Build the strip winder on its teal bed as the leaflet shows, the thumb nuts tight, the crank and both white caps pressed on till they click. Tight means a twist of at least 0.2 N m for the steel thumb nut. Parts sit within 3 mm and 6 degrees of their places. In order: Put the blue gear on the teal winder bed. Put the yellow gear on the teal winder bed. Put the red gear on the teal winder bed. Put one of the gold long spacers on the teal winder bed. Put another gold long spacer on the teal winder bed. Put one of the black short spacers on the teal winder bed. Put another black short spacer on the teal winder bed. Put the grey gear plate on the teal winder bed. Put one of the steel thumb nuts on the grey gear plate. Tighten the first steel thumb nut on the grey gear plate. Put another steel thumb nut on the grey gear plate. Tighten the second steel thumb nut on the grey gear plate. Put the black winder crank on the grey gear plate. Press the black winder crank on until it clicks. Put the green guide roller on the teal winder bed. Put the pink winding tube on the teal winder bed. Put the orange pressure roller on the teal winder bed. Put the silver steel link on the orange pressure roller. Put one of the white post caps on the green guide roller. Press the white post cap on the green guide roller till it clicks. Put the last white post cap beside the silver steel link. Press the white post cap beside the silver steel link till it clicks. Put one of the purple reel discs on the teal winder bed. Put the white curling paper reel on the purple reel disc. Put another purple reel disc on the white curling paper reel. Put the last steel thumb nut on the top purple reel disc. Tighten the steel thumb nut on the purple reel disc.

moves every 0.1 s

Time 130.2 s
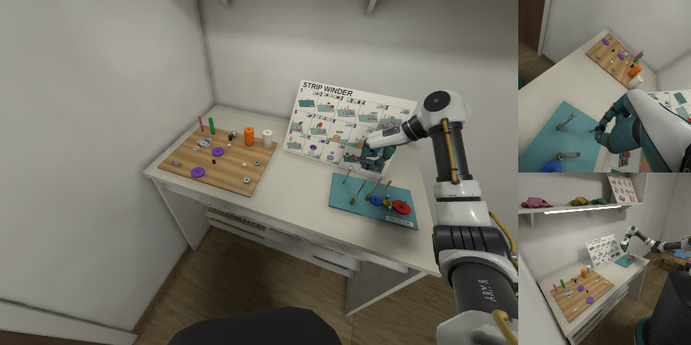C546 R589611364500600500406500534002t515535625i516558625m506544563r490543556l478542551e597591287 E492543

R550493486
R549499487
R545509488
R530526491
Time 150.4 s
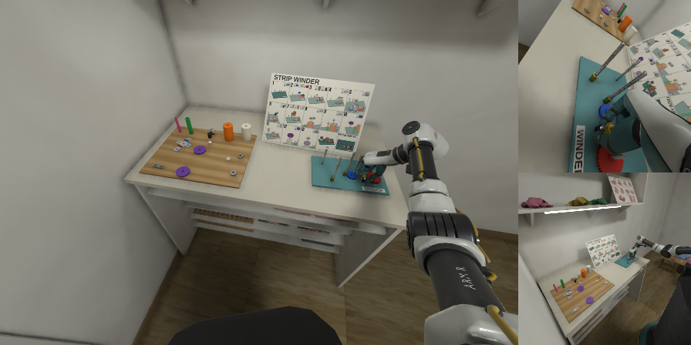C546 R600641378499600500417499556002t516534624i516558626m507545563r490542557l478542552e586593296 E492543

hold
Rt500504499i501496499
Rt500501500i500500501
Rt500498500i500502500
Rt500496500i499504499
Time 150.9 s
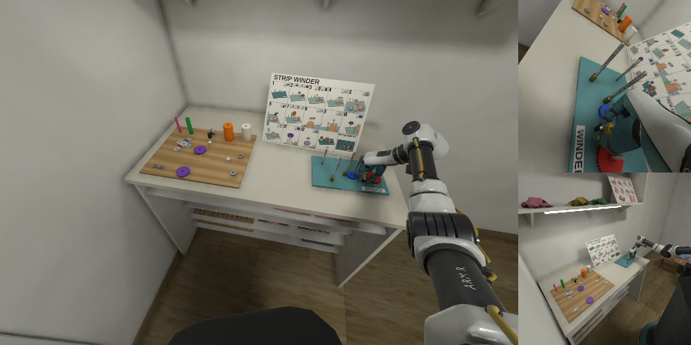C546 R600641378499600500417499556004t515533625i516559627m507545563r490542557l478542552e586593296 E492543

Rt500495500
hold
Rt500499500i500502500
hold
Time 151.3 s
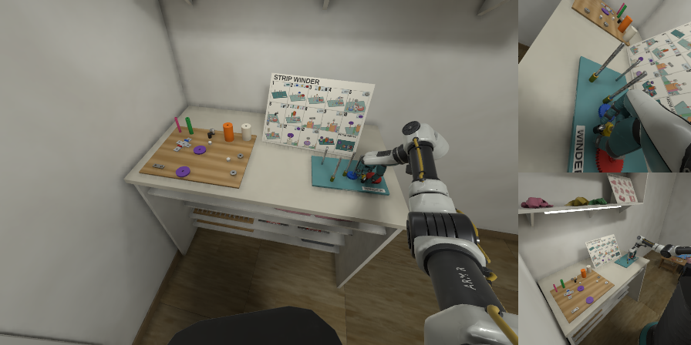C546 R600641378499600501417499556010t515529625i515563625m507545563r490542557l478542552e586593296 E492543

R497492499t500501500
R497480499
R497465499
R497455499
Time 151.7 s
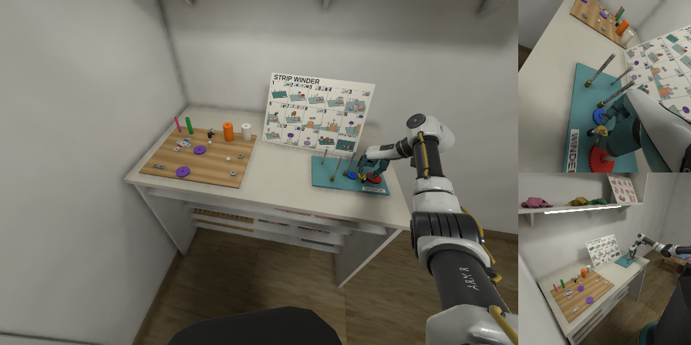C546 R599632378500600500417500556010t515530625i515563626m507545563r490542557l478542552e588592295 E492543

R499451498
R500450498i500501500m500500502r500500502l500500502
R500452498m500499507r500498506l501498505
R499452498i499500500m500499505r500500505l500499503
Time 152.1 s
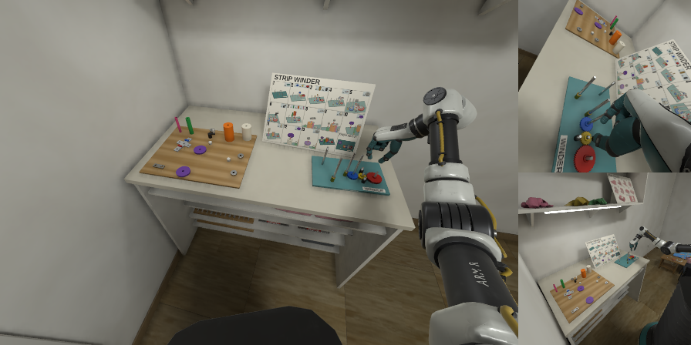C546 R600613378500600500417500556010t515530625i515564626m507544567r490541560l478540555e590587297 E492543

R499461498i500499500r500499503l501497504
R499480498i500499500m500499504r500500502l501498503
Rr500500502l501499503
Rr500500502
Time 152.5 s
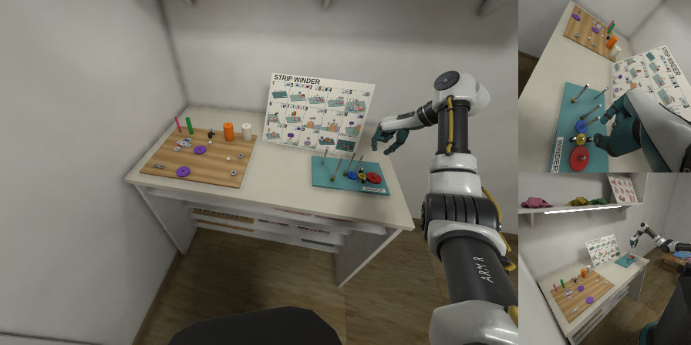C546 R600606378500600500417500556009t515530625i515564626m507542572r490541563l479538558e590583299 E492543

Rm500500502r500500502
Rt500499500i500502500l500500501
Rt499490502i499512502
Rt499475502i499527502m499501501
Rt500465499i500534499r500500501
